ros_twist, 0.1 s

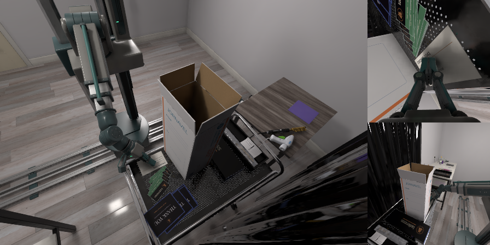R 656 37 17, 50 50 -71, -50 -50 -71, 0. Camera 981 -36 786, -48 34 -81, 49 87 7

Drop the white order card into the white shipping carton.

twist: {linear: {x: 0.000, y: 0.000, z: -0.030}, angular: {x: 0.00, y: 0.00, z: 0.00}}
gripper: {position: 0.000}
